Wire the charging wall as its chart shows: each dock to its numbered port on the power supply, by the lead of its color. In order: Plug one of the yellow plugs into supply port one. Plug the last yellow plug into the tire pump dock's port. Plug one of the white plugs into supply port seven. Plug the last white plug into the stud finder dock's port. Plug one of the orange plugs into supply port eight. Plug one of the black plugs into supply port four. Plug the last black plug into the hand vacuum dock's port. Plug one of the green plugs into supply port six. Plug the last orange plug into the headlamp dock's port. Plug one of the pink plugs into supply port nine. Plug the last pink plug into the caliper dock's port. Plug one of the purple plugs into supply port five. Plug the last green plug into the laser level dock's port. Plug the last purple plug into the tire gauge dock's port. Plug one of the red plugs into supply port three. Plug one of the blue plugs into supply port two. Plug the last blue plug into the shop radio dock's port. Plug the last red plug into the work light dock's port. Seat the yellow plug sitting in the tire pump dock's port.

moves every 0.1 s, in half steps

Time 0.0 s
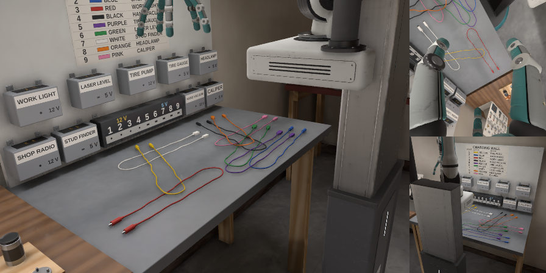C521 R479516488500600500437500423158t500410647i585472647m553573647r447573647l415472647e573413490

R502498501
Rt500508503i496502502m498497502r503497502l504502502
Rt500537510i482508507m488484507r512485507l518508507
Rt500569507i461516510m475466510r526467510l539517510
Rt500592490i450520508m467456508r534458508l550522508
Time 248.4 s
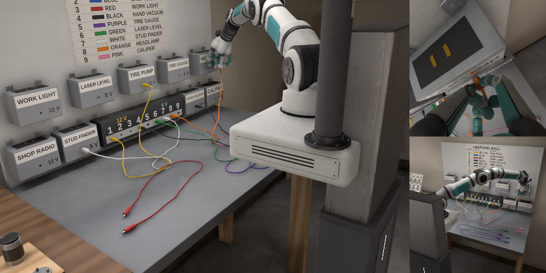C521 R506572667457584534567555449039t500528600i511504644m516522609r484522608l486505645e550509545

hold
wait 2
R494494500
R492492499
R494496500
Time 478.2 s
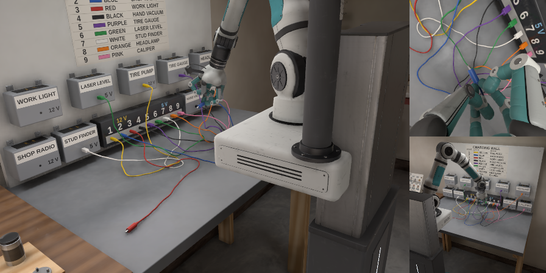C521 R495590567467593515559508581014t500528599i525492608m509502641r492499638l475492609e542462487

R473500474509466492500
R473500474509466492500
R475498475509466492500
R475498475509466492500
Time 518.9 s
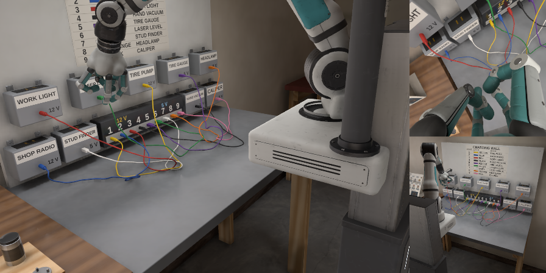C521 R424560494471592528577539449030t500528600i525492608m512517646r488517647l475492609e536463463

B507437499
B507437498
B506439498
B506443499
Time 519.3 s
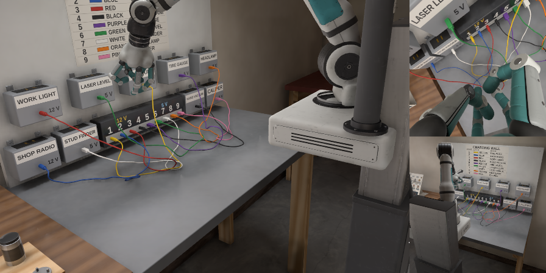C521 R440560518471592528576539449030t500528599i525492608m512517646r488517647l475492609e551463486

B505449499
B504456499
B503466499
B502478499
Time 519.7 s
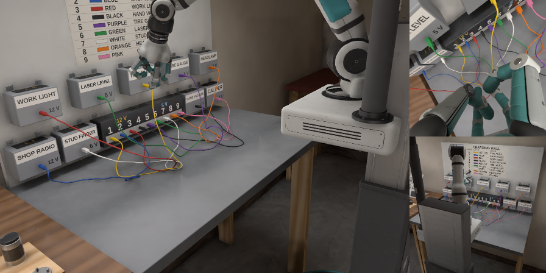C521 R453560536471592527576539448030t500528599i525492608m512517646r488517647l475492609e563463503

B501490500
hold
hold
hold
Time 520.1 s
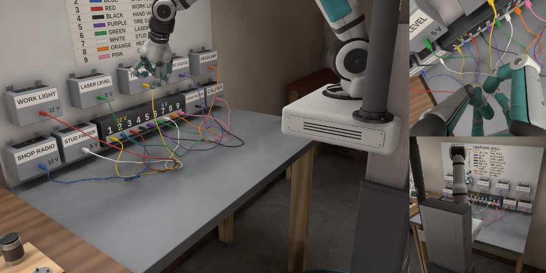C521 R453561536471592528576539449030t500528600i525492608m512517646r488517647l475492609e564463505

hold
hold
hold
hold
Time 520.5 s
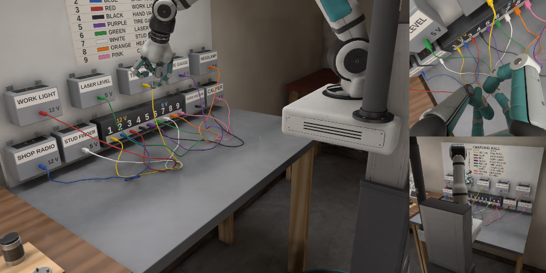C521 R453560537471592528576539449030t500528599i525492608m512517646r488517647l475492609e564463505

R524492510501500503500
R544484525500500506500
R552474551501502511500
R545472574504504514500
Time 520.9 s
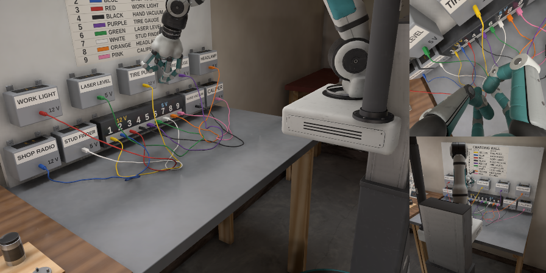C521 R461557545466590529573544448030t500528600i525492608m512517646r488517647l475492609e572460506

R527474589506506515500
R509480594506506515500
R490492585504506512500
R479504575504506508500
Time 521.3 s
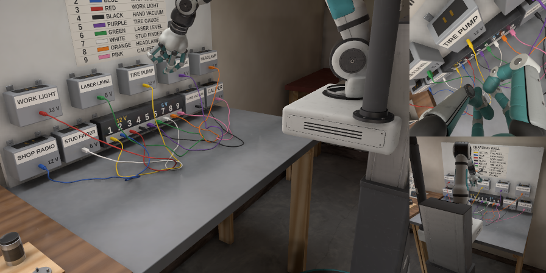C521 R461554565459585533566553447030t500528599i525492608m512517646r488517647l475492609e575459509

R467516561
R463522547
R462526538
R463526536
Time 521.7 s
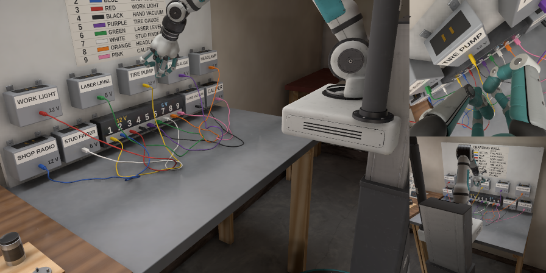C521 R452559575459585534566553446030t500528600i525492608m512517646r488517647l475492609e565465516

R461526535
R461526533501500503500
R470522528
R478516522
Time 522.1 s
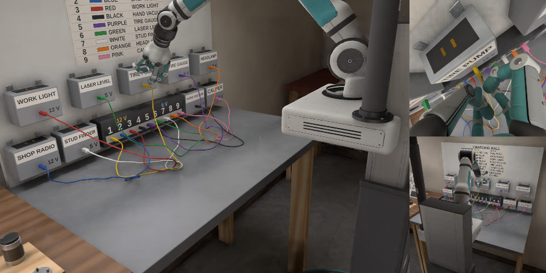C521 R443565582459584534565554447030t500528599i525492608m512517646r488517647l475492609e556471521

R489508513
R498504506
R501498503
R502498501
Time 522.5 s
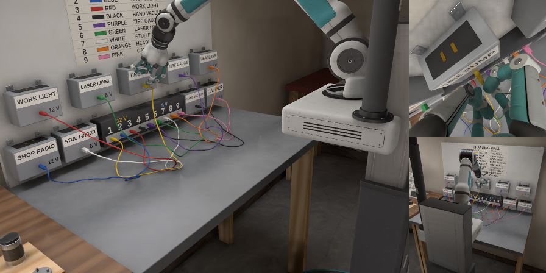C521 R442566583458584535565554447030t500528600i525492608m512517646r488517647l475492609e553473522

hold
hold
R502508501
R502520501499500502500
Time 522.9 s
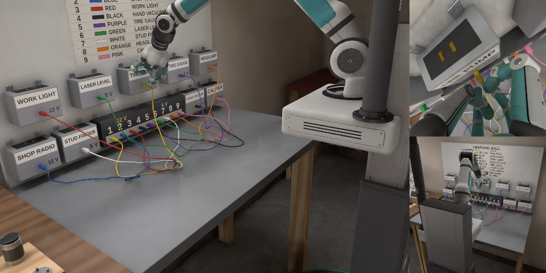C521 R442568583458584535565554447030t500528599i525492608m512517646r488517647l475492609e553473522

R501524503
R501518503
R502510501
hold
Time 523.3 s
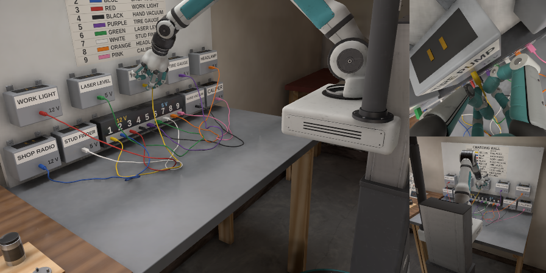C521 R441572583458584534565554446030t500528599i525492608m512517646r488517647l475492609e552475523

hold
hold
Rm496495500r504494499
Rm492490493r507489493
Rm492490493r507489493
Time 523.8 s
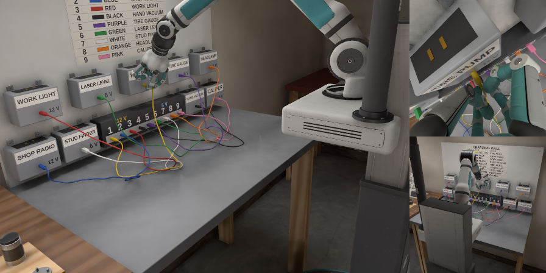C521 R441572583458584534565554447025t500528599i525492608m510513646r490513646l475492609e551475523

Rm493490493r508490493
Rm492491492r509492492
Rm490492492r511493492
Rm490494493r511495493
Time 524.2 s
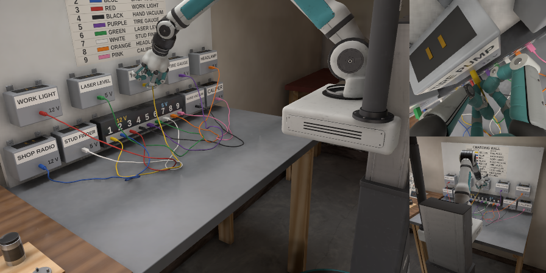C521 R442572583458584534565554446017t500528599i525492608m509507642r492507642l475492609e552475523

Rm490496494
hold
hold
R497494508502500501500
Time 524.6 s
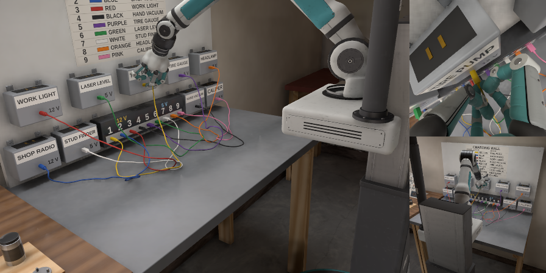C521 R442572583458584534565554447017t500528600i525492608m509507641r492507641l475492609e551475523

R492494512
R490492511
R490490511
hold
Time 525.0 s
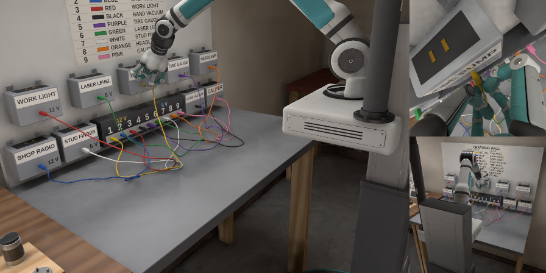C521 R441571584458584535565554447021t500528599i525492608m509511642r492510642l475492609e550476523

R491496509
R490498511
hold
R489496513
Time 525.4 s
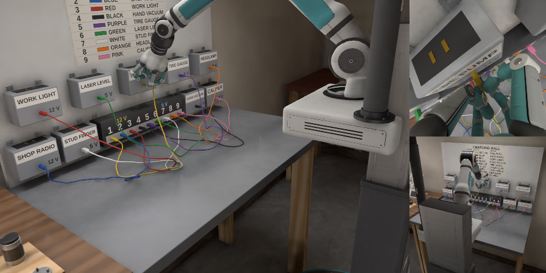C521 R441572584459584535565554447021t500528600i525492608m509511643r492511642l475492609e550476524

R489494515
R490494516
R491494514
R491494514
R491496514
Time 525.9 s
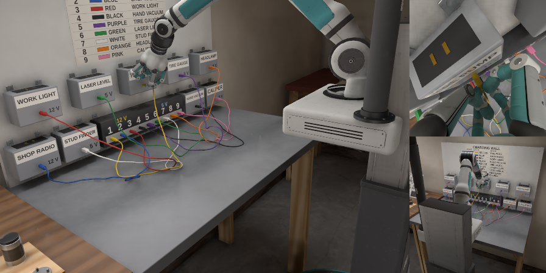C521 R440571584459584534565554446024t500528599i525492608m509513643r491513643l475492609e550476524

R491498514
R489500513
R488498511
hold
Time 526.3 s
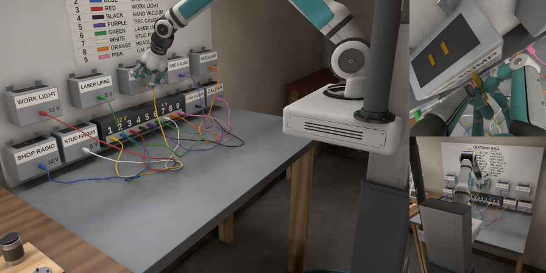C521 R440572585459584534565554446024t500528600i525492608m509513643r492514643l475492609e550476524

R488494511
hold
hold
Rm502503499r499502499
Rm503505500r497505500
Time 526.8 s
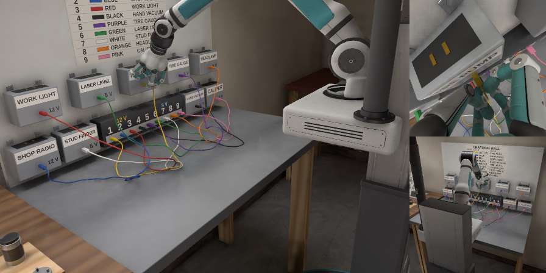C521 R440571585459584534565554447026t500528599i525492608m510515644r492515644l475492609e550476524

Rm504505500r496504500
Rm505504499r494503499
R501498504m505504499r494501499
Rm503502499r496499498
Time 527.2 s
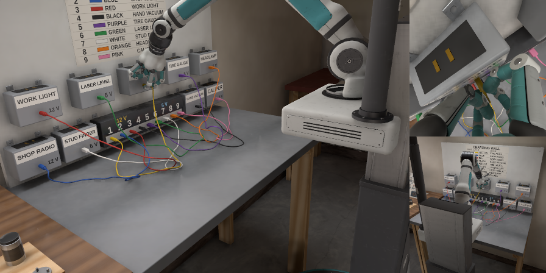C521 R438571586458584535565555447037t500528600i525492608m515521643r485521644l475492609e549477525

Rm499499500r501498499
Rm496495501r504496501
Rr505496501
Rm496495501r504496501
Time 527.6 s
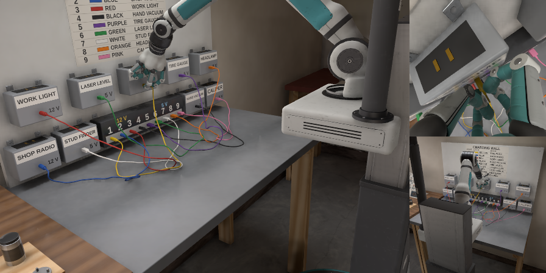C521 R438571586458584535565555447034t500528599i525492608m514518644r486519644l475492609e549477524

Rm498497501r505496500
Rm497497501r505496500
Rm502504501r502499500
Rm503505499r501502499
Rm503506499r498505499
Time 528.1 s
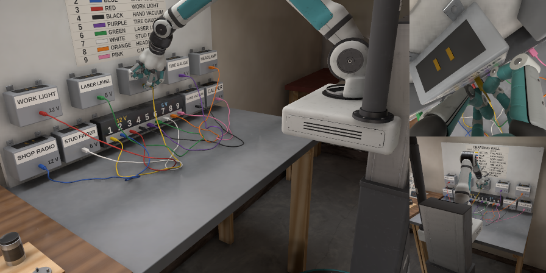C521 R438571586458584535565555447033t500528600i525492608m515519645r487518645l475492609e550477524

Rm503506499r498506499
Rm501502500r497505499
Rm500499500
Rr500499500
Rm499498501r501497502
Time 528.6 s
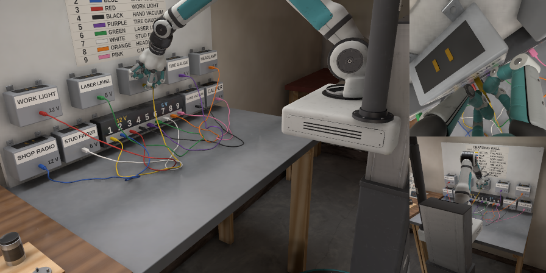C521 R439571586458584535565555447039t500528599i525492608m516521644r484523644l475492609e550477524

Rm499498502r502496501
Rm499499502r501498502
hold
hold
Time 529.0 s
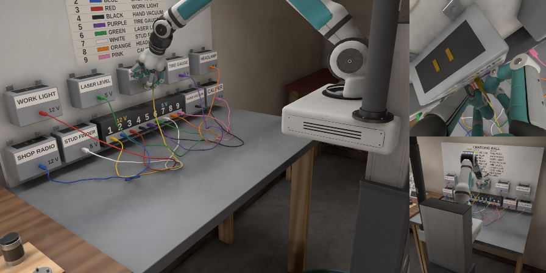C521 R439571586458584535565555447036t500528600i525492608m515520646r485520646l475492609e549477524

R520486485
R537472470
R554458457
R566452448
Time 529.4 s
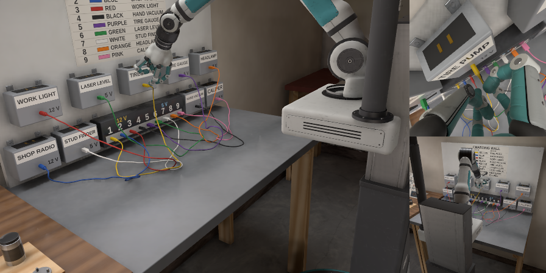C521 R447565579457583535564555447036t500528599i525492608m515520646r485520647l475492609e557470520

R574458443499498497500
R579470440497496495500
R582484437497494495500
R583492435496492492500
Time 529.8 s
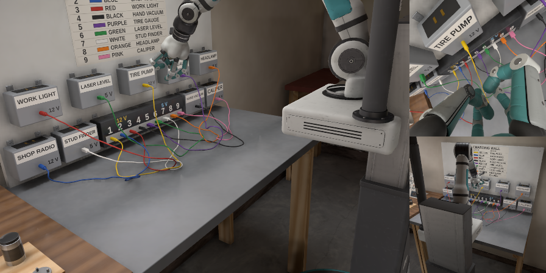C521 R462560567458584533567553448036t500528600i525492608m515520646r485520647l475492609e573460511

R583496435496492492500
R583496435497492495500
R580496436497492495500
R575496439497492495500
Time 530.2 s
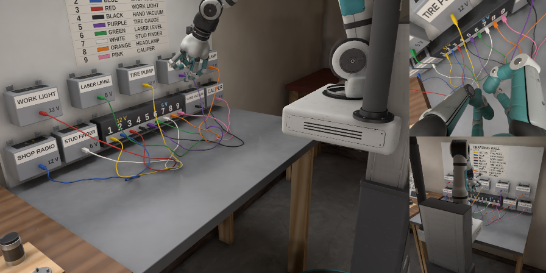C521 R482559551460587529573550453036t500528599i525492608m515520646r485520647l475492609e589455504

R560498453497494497500
R544498468499494497500
R522500484
R508500496
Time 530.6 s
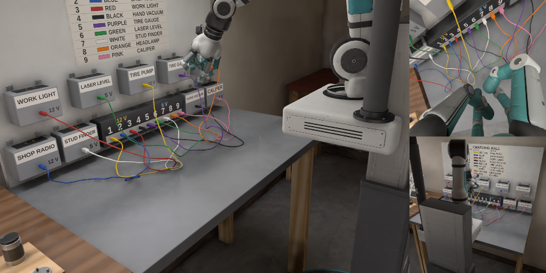C521 R489559544460587528575549455036t500528600i525492608m515520646r485520647l475492609e599454500

hold
hold
hold
hold
Rt500497506i501500504m501502501r498502501l499500504
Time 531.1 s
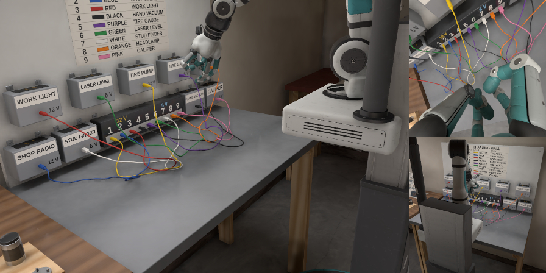C521 R489559545460587527575548455036t500528599i525492608m515520646r485520647l475492609e599454500

Rt500481528i509497521m511515505r489515505l491497521
Rt500439550i532490537m523532506r477532505l468490536
Rt500402544i548484535m528539503r471540503l452484534
Rt500403520i551483518m527538496r472539496l449483518
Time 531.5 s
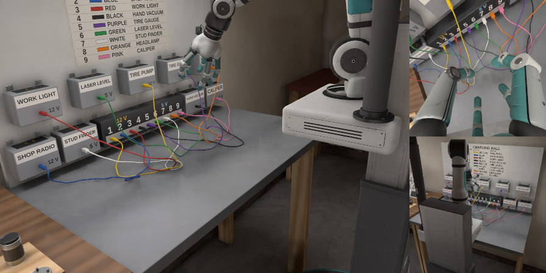C521 R489559545460588527575548455075t500476648i551483643m533546653r467546653l449483643e599454500

Ri534489504m520527494r481527494
Rt500471494
Rt500490497i506498499r495507497l494498499
hold
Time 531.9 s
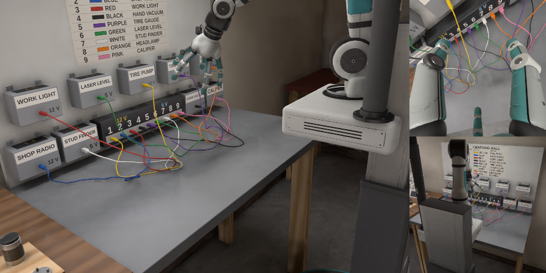C521 R489559545460587527575548455158t500411647i585472647m553572647r448572647l415472647e599454500

Rm500501499
hold
hold
hold
